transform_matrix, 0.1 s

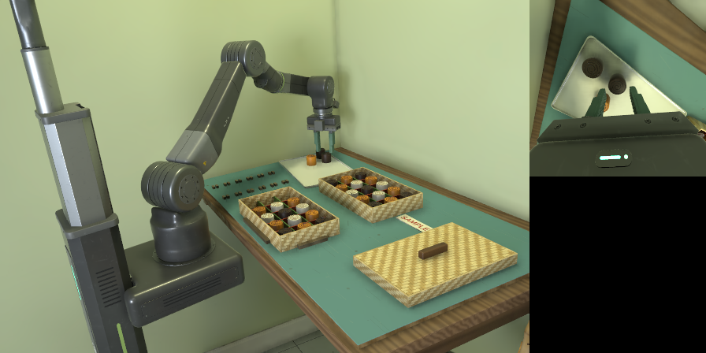R 710 204 66, -1 0 -100, 43 -90 0, 43. Base. Camera -274 -1042 554, 47 81 -34, 84 -53 -10
matrix: 0.901 0.434 -0.005 0.710 0.434 -0.901 -0.002 0.204 -0.006 0.000 -1.000 0.066; gripper: 0.043
base: 0.000 0.000 0.000

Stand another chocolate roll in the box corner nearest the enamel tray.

matrix: 0.901 0.434 -0.006 0.710 0.434 -0.901 -0.002 0.203 -0.006 0.000 -1.000 0.061
